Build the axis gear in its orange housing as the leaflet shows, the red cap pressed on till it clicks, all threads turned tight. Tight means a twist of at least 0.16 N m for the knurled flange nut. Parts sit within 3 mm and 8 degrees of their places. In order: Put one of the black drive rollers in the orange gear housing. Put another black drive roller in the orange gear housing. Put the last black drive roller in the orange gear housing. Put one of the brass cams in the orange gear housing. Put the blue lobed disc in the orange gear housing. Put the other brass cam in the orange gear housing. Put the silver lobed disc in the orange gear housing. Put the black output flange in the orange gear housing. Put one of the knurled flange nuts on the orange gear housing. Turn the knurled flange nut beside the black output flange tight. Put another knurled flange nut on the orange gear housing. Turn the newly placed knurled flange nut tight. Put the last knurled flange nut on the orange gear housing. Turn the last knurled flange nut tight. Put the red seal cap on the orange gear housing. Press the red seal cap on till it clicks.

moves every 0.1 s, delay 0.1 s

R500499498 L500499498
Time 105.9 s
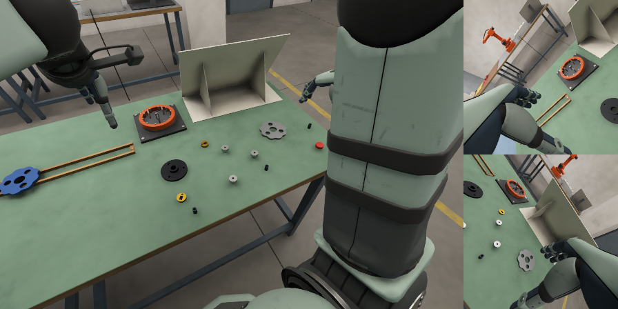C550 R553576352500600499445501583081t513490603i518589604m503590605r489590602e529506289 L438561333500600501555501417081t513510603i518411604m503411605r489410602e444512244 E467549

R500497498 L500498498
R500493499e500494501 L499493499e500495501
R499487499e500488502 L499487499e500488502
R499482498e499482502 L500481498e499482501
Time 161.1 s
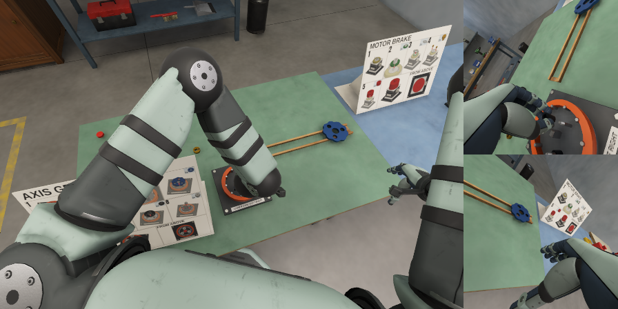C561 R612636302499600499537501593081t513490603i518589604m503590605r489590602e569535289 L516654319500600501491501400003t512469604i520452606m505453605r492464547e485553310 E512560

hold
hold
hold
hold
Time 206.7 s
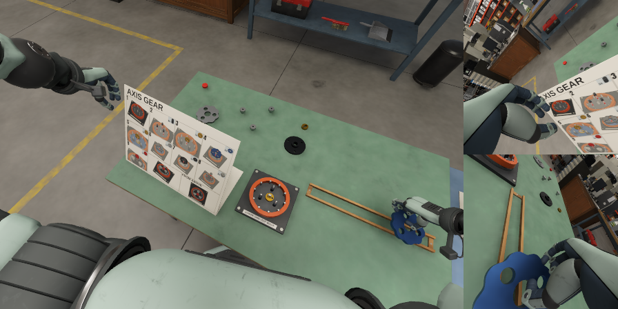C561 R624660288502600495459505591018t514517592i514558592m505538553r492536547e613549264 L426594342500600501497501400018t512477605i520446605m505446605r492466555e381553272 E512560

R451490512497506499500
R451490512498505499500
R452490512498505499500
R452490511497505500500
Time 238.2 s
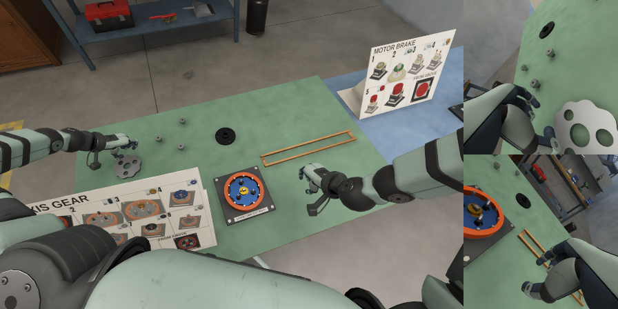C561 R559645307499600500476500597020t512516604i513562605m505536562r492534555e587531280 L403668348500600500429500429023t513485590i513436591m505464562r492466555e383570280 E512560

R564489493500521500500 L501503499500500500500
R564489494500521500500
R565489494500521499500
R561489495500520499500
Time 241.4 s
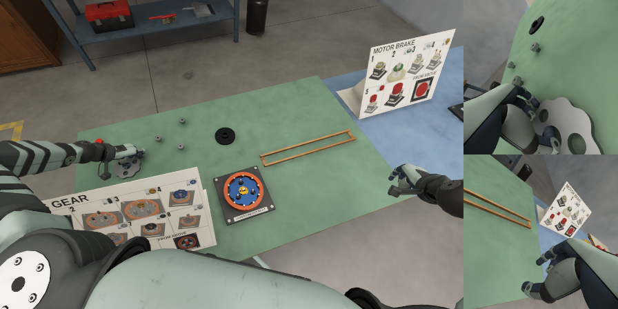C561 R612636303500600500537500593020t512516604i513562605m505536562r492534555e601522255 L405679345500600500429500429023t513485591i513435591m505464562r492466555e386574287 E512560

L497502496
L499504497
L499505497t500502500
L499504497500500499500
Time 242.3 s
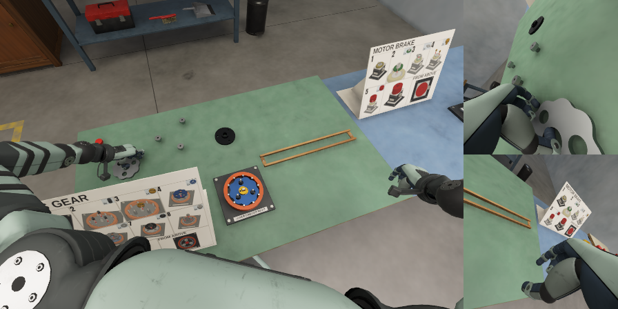C561 R612636303500600500537500593020t512516604i513562605m505536562r492534555e601522256 L405679345500600500429500429024t513487591i514437591m505464562r492466555e386574287 E512560

hold
Li500504501
Li500504501
Li500504501
Li500505500
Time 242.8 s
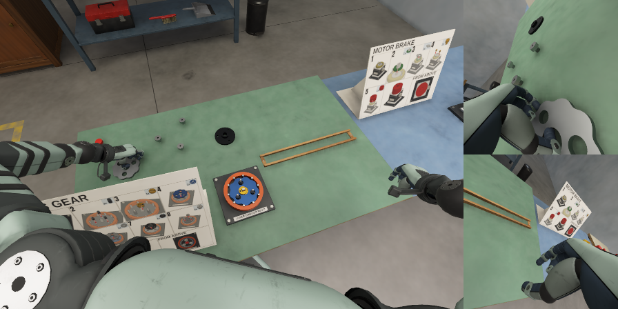C561 R612636303500600500537500593020t512516604i513562605m505536562r492534555e601522256 L405679345500600500429500429021t513487591i514443591m505464562r492466555e386574287 E512560

Li500505500
Lt500497499i500502499
Lt501491498i501506497m500500498r500500498
Lt501486497i502511495m500500497
L498502497t501486497i502513494r500500497
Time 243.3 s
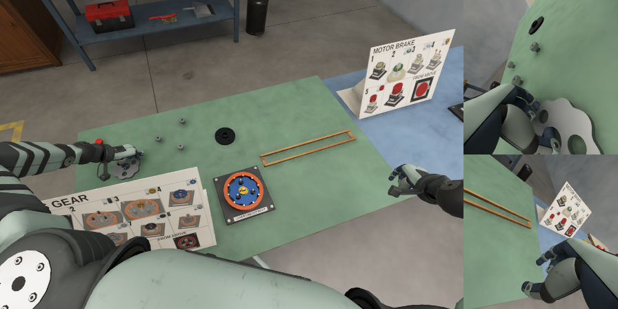C561 R612636303500600500537500593020t512516604i513562605m505536562r492534555e601522256 L405679345500600500429500429018t513484591i514443591m505463561r492466554e386575287 E512560

L499500498t501488497m500500497
L499497498m500500497r500500498
L499493498r500500498
L500490498t501491497i503513494m500500497r500500498
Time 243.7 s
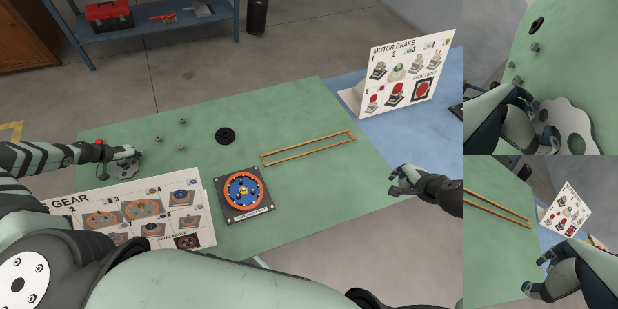C561 R612636303500600500537500593020t512516604i513562605m505536562r492534555e601522255 L404678343500600500429500429017t513483592i514443592m505463557r492466552e385574285 E512560

L500488499t501490496i503514493r500500498
L501488500t501489495i503515493m500500498r500500498
L501489500m500500498r500500498
L501489500r500499498
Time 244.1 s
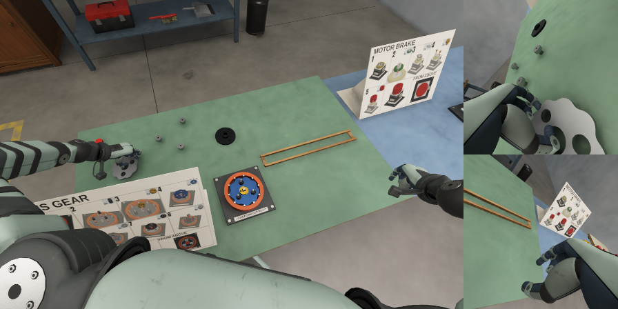C561 R612636303500600500537500593020t512516604i513562605m505536562r492534555e602522255 L404674344501600500429501429017t513484592i515443592m505463555r492466549e384572283 E512560

L501486499500500501500
L501482499499500502500t501488494m500499499
L503477500
L507473501498499502500i502514493r500499499
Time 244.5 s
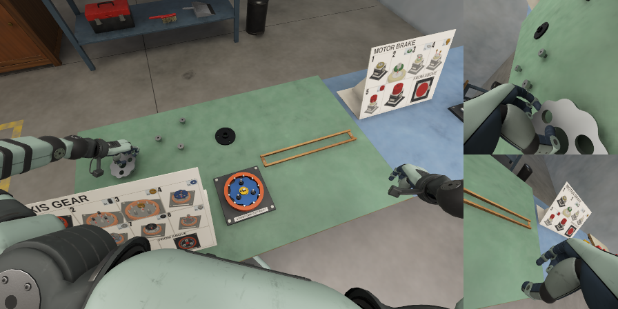C561 R613636303500600500537500593020t512516604i513562605m505536562r492534555e602522255 L405669344499600500429499429018t514484593i515444592m505463553r492465548e383570280 E512560

L519474503498497502500
L531479506498495502500
L541485509499493501500
L546489511499492501500e513487526
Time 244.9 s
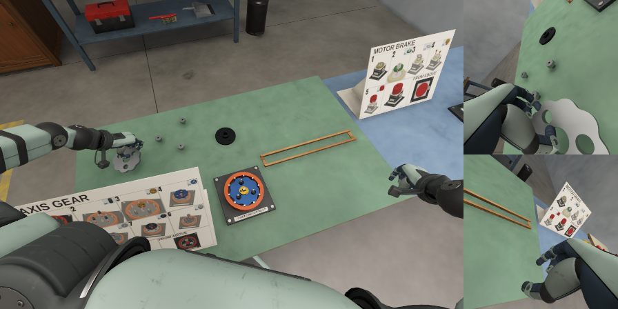C561 R613636303500600500537500593020t512516604i513562605m505536562r492534555e602522256 L414661346498600498433497426018t514484593i515444592m505462553r492464547e381568277 E512560

L548493510498492501500e518488532
L548493509498492501500
L548492509498492501500
L547492509499492501500
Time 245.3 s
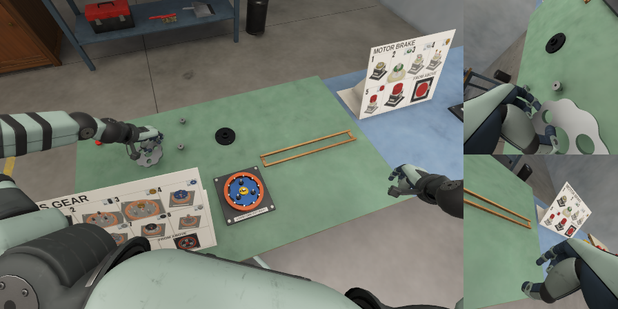C561 R612636303500600500537500593020t512516604i513562605m505536562r492534555e602522255 L433658350497600495443494418018t514484593i515444592m505462553r492464547e387563288 E512560

L547493510499492502500
L547493510498492501500
L547492510498493501500
L546493510498492501500
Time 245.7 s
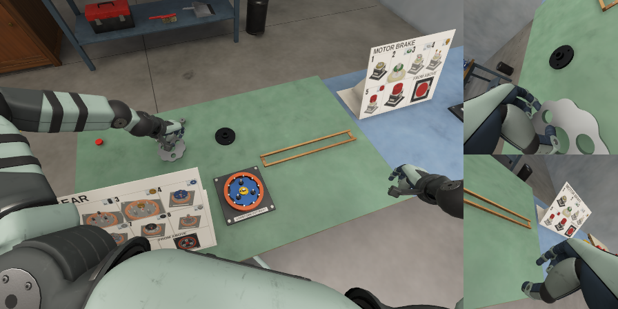C561 R612636303500600500537500593020t512516604i513562605m505536562r492534555e601522255 L452656355496600492452491412018t514484593i515444592m505462553r492464547e400559302 E512560

L546493510498492501500
L547493509498492501500e544499524
L547492509498492501500
L546492506498490501500
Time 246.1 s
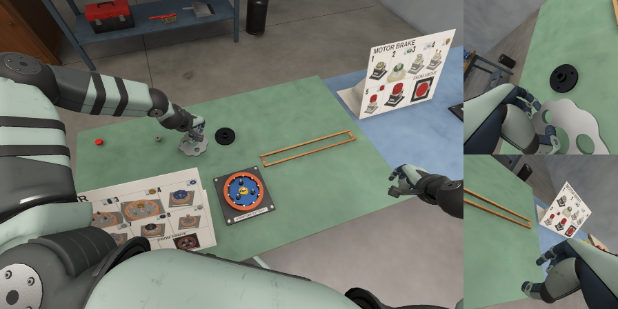C561 R612636303500600500537500593020t512516604i513562605m505536562r492534555e601522255 L472654360496599489463489408018t514484593i515444592m505462553r492464547e417556313 E512560

L545491500498488501500
L543492491498486500500
L534492477498482500500t500487492i502513494
L525493464498479501500
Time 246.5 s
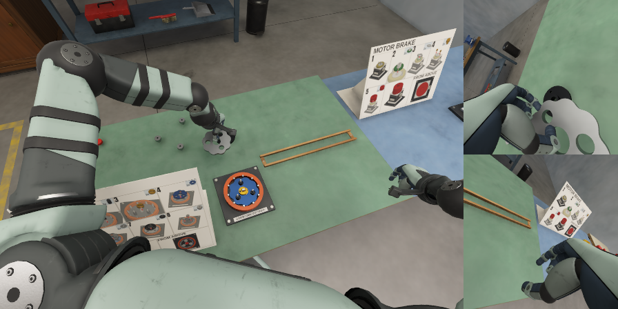C561 R612636303500600500537500593020t512516604i513562605m505536562r492534555e601522255 L491651357498599486484485402018t514484593i515444592m505462553r492464547e440555319 E512560

L518495457499478501500
L515496454500478500500
L514498453500477500500
L515498455499478500500e547498494
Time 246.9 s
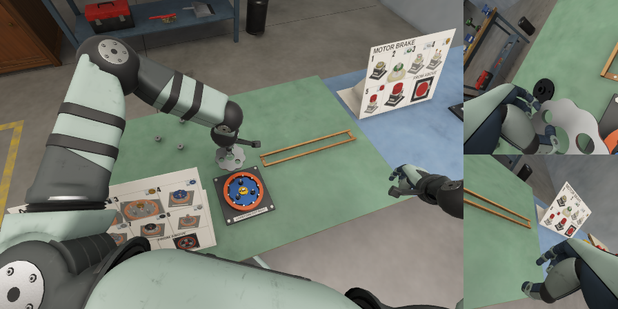C561 R612636303500600500537500593020t512516604i513562605m505536562r492534555e601522255 L499650339502599486515486402018t514484593i514444592m505462553r492464547e456554320 E512560

L514499456499479500500e551492488
L512500460500480500500e551489483
L509506467500483500500e541496485
L507511475499488500500e529506490
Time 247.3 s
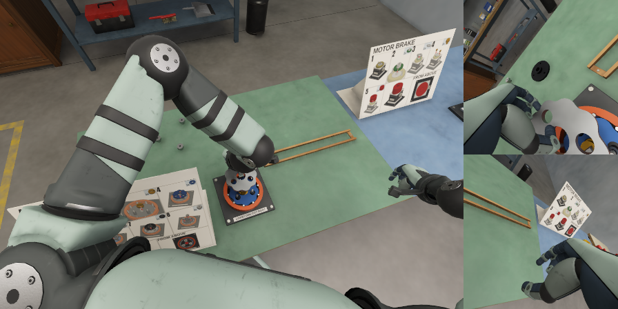C561 R612636303500600500537500593020t512516604i513562605m505536562r492534555e600522255 L505651323506599487541486410018t514484593i514444592m505462553r492464547e475551314 E512560

L503514486499493500500e516512496
L500513495e507512500
L498507499499499499500e501507501
hold
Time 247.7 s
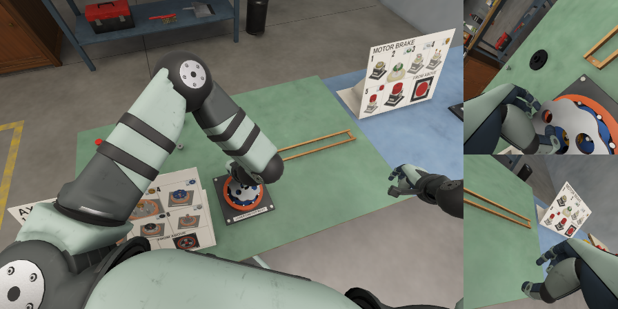C561 R612637303500600500537500593020t512516604i513562605m505536562r492534555e601522255 L506657319507599487547485413018t514484593i514444592m505462553r492464547e481556313 E512560

L499498499
hold
L499499499
L497502500500501499500
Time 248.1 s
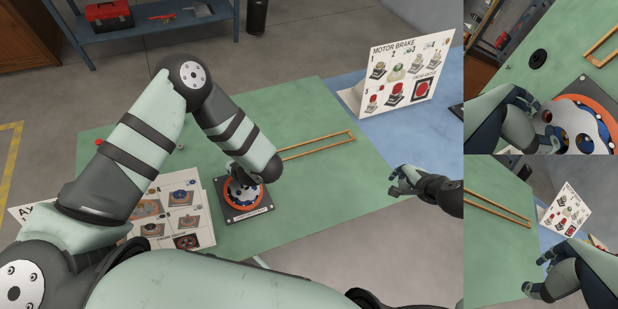C561 R612636303500600500537500593020t512516604i513562605m505536562r492534555e601522255 L506657319507599487547485413018t514484593i514444592m505462553r492464547e480555313 E512560

L496505500501501498500t499488492i502513495
L496507500501501498500
L497508499501500498500
L498509499501500498500
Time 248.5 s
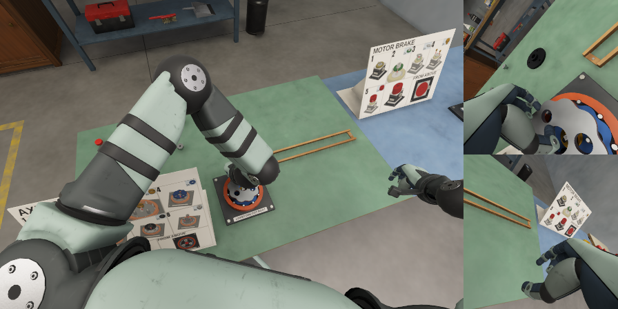C561 R612636303500600500537500593020t512516604i513562605m505536562r492534555e601522255 L505660320509599488546485412018t513483592i514443593m505462553r492464547e480557314 E512560

L498509499501500498500
L499508499
L499506499
Li503515493
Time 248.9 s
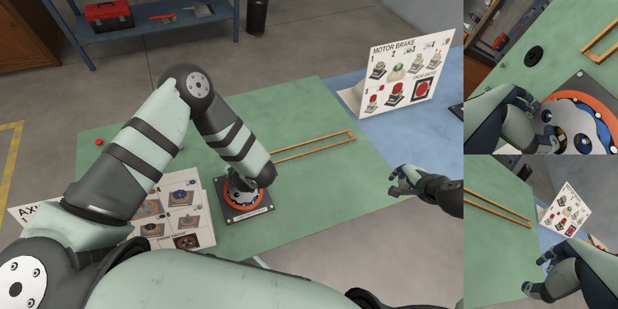C561 R612636303500600500537500593020t512516604i513562605m505536562r492534555e601522255 L505665320511599489546486412018t513483592i514443593m505462553r492464547e481561314 E512560

L498500499
hold
hold
hold
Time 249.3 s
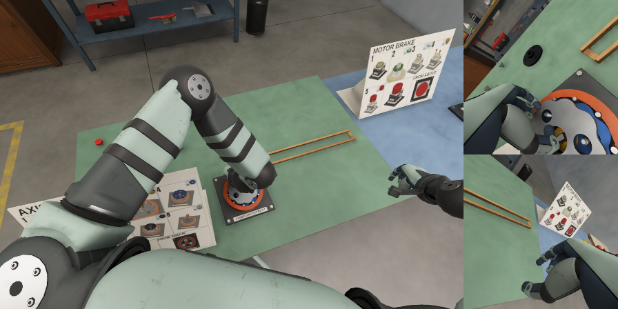C561 R612636303500600500537500593020t512516604i513562605m505536562r492534555e601522255 L505665320511599489546486412018t513483592i515443593m505462553r492464547e481562314 E512560

hold
hold
L498498500
hold
L498498499
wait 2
L499499499500499499500
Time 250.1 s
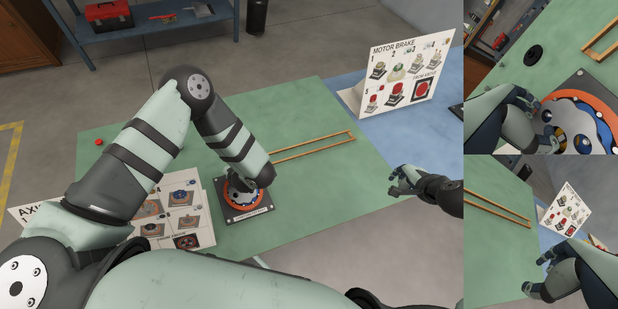C561 R612636303500600500537500593020t512516604i513562605m505536562r492534555e601522255 L505665320511599489546486412018t513483592i515443593m505462553r492464547e481562314 E512560

L499500499500497499500
L499501498
L499501498499498500500
L499500499
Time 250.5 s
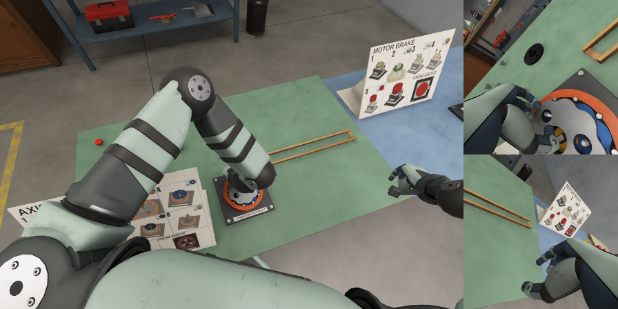C561 R612636303500600500537500593020t512516604i513562605m505536562r492534555e601522255 L505666319512599490548485413018t513483592i515443593m505462553r492464547e481563314 E512560

hold
hold
L499499499500500500500t500491496i502511495
Lt500497499i501504499
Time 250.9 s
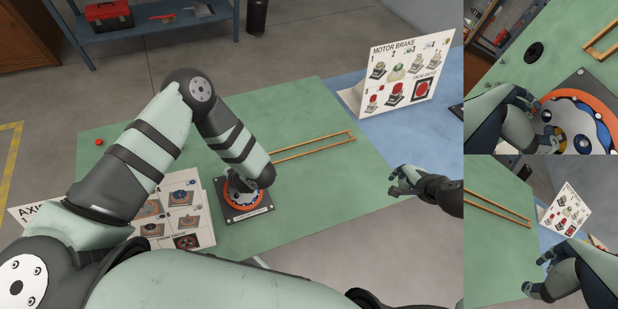C561 R612636303500600500537500593020t512516604i513562605m505536562r492534555e601522255 L505666319511599489549485414018t513483592i515443593m505462553r492464547e481563314 E512560

Lt500501500i500499500
hold
Lt500502500
Lt500502499i499496499m500500502r500501502
